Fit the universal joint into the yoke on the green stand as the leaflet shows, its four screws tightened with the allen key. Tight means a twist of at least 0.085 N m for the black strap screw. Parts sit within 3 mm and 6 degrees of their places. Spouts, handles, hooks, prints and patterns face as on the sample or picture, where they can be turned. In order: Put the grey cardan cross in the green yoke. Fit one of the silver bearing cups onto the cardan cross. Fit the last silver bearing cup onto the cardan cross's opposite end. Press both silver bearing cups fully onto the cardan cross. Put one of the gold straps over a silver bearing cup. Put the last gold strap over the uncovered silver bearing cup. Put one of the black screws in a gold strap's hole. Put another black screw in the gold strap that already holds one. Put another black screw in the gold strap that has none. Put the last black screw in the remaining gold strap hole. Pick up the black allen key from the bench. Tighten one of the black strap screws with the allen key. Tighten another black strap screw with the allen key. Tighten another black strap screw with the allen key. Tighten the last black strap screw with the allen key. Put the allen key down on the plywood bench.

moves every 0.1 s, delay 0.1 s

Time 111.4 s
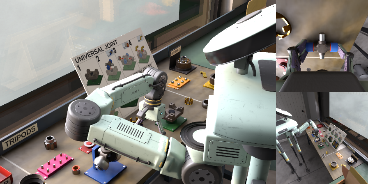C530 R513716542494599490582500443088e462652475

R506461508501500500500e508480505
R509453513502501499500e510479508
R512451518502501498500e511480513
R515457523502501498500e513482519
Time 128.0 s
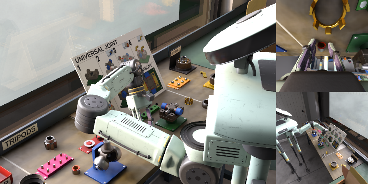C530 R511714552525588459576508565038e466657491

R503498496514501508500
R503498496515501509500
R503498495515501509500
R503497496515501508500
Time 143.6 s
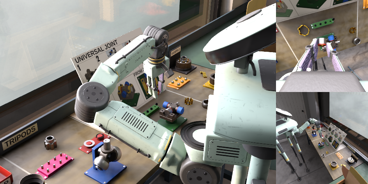C530 R523680572504597523580483558026e468643484

R552500520507511511500e525500545
R552500519507511511500e529498543
R553501520507512511500e533496542
R552506521507512511500e535503542
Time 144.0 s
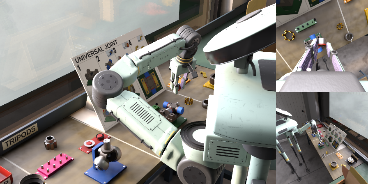C530 R545680580493594532590492543026e478643503

R549513520507511511500e534507539
R541527516507510510500e528508530
R532538512506510508500e521509522
R518549507504508506500e509515514
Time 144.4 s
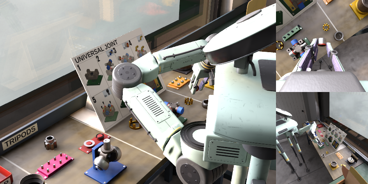C530 R564688588484589542596504528026e493644519

R506553503503505504500e501520509
R500549500502503503500e497520506
R499539499501502502500e497516504
R499526499e498512503
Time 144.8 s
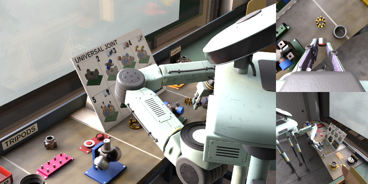C530 R567708589482586547597509522026e495651524

R499517500500501500512e498507501
R499508500
hold
hold
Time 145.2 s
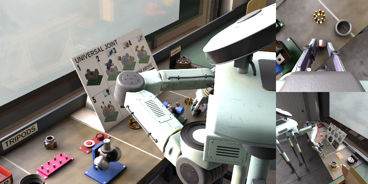C530 R567714589482586548597509520037e495654525

hold
hold
hold
hold
R500499501498500499500
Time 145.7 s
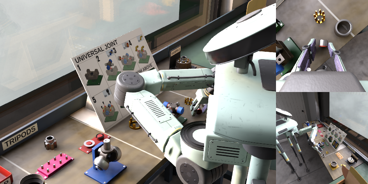C530 R566714589482586548597509520038e494654525

R500499502495499498500
R499499503490499496500
R499499504487499495500
R498498505485499494500
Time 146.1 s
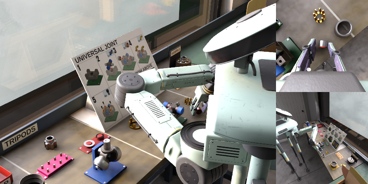C530 R566713590485591539598507521038e495655525

R499498505484499494500
R499499506484499494500
R499498505484498494500
R498498505485498494500
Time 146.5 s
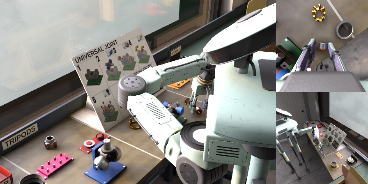C530 R566713592493598518598503521038e497659528

R499498504488499495500
R499499503492499497500
R500500502495500498500e505500503
R500500501497500499500
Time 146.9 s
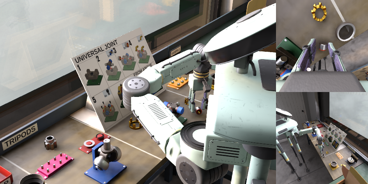C530 R565712593499600502597500523038e500662531

hold
hold
hold
R501500500501502500500
R502501499500505500500
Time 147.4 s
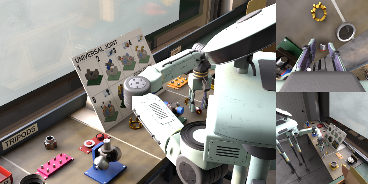C530 R565712594500600500597500522038e501661531

R503501499500506500500
R502501499500505500500
R501500499
hold
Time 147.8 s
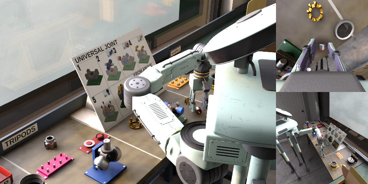C530 R566712593500600500599500515038e501662531

hold
R500500500500500500483
hold
hold
hold
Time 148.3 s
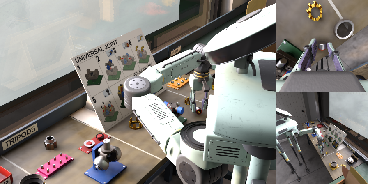C530 R566712593500600500599500515030e501662531

hold
hold
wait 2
R500493500
R499485500500501500500
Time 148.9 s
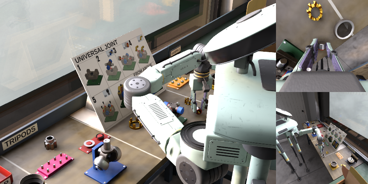C530 R566712593500600500599500515025e501662531

R495480500500507500500
R490480499500513500500
R486483499500517500500e493492494
R484487499500519500500e492492493
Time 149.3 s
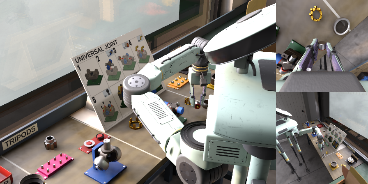C530 R564705593500600500600500503025e501659530

R485491499500520500500
R485492499500520500500
R484493499500520501500
R484493499500520501500
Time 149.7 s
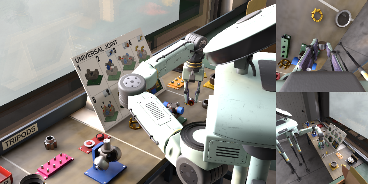C530 R557701592501600500597500475025e497658528

R484494499500520500500
R485494498500519500500e491498493
R486496497500518500500e492491492
R487498496500515501500e492486490
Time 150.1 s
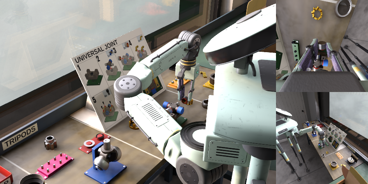C530 R551698592500600501586500449025e494658525

R490502495500509500500e492493492
R492504493e491500493
Re494500495
R498501498
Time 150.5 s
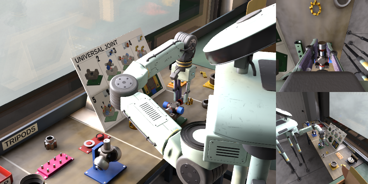C530 R547699589500600501580500440025e490655522

hold
hold
hold
R498500497500500500504
R496500494
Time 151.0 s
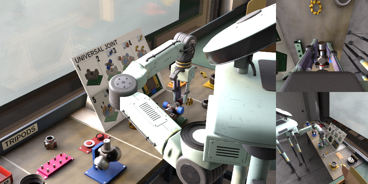C530 R547699589500600500580500440025e490655521

R495500492
R494499492
R494500492
R494500491
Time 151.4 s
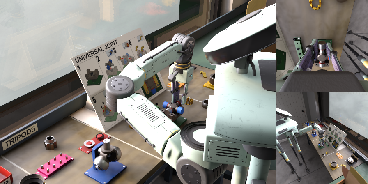C530 R545699586500600501580500440025e487655519

R494500491
R493500492
R494500493499500500500
R495500494
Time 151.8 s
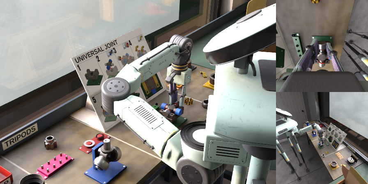C530 R542699583500600501580500440025e484655516

R497500496
hold
hold
hold
R500500500500500500510
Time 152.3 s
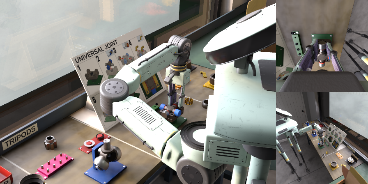C530 R541699581500600500580500440025e483656515

R500500500500500500509
hold
hold
hold
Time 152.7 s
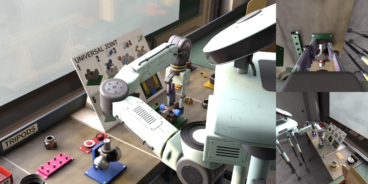C530 R541699581500600500580500440034e483656515

hold
R500495500
R500491500500499500540
R500488500500494500540
R499488499500489500540
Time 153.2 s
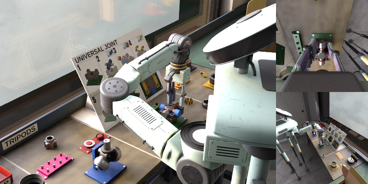C530 R541697581500600500581500441039e483655515

R494492493500484500540e495490491
R489497485500481500540
R485500480500479500540
R486500481500477500540
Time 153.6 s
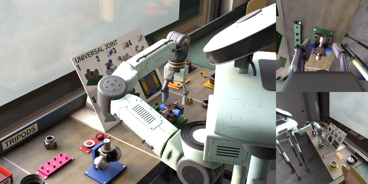C530 R538694578500600500592500461072e481651511

R491500488500466500540e492491485
R497501496500454500535e499486491
R499501500500447500500e503484495
R500501500500445500500
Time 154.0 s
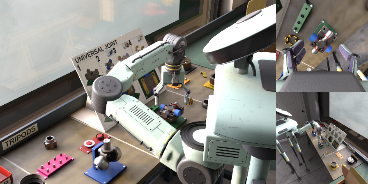C530 R535695573500600501599500514107e477648505

R500501500500449500500e503486495
R500502500500454499500e501494498
R500505500500468499500e498507502
R500508500500481500500e497511503
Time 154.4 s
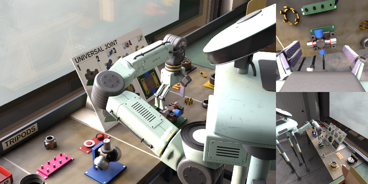C530 R535695573500600500568500573120e479643504

R500506500500492500500
R500502500
hold
hold
hold
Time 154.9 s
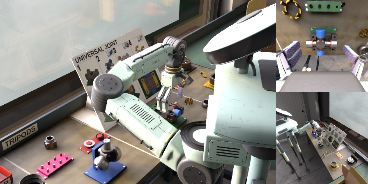C530 R535697573500600500560500580120e478646504

R500503500500500500486
R499508500
R499513499
R499516499
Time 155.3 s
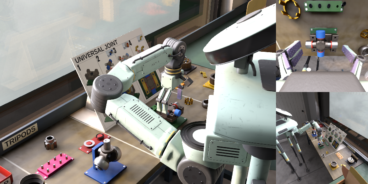C530 R535699573500600500560500580113e477647504

R500513500
R500509500500500500471
R501503501
R501499501
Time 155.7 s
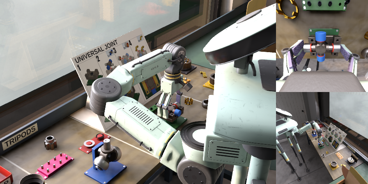C530 R535704573500600500560500580100e476650504

R501497502
R502497502
R502498502
R502498502
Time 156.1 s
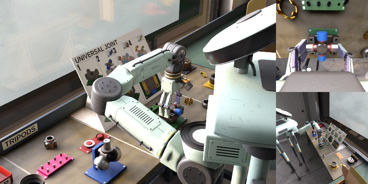C530 R535703574500600500560500580087e477650505

R501498502
R501498502
R501498501
hold
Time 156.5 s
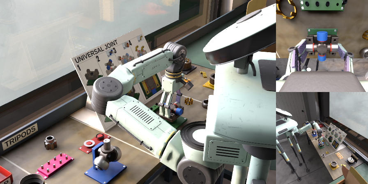C530 R536703575500600500560500580087e477650506

hold
hold
R500498500500500500500
R500498500500500500510
R500498500500500500509
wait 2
